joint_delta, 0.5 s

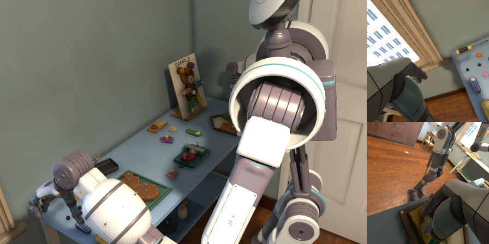R joints -11 68 7 71 101 -96 -137, 294 -744 48, 0 0 -100, -37 93 0, 9, tips 21 42 153, 34 71 155, 9 72 153. L joints 23 31 6 116 31 -91 8, 624 397 241, 0 0 -100, -100 0 0, 119, tips 21 13 152, 30 -130 154, 6 -130 154. Torso joints 553. Base. Camera -65 1046 1045, 32 -81 -50, -94 -34 -4

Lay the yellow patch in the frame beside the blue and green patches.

R521497479488489504532491t502509497i499495499m500498499 B500500500
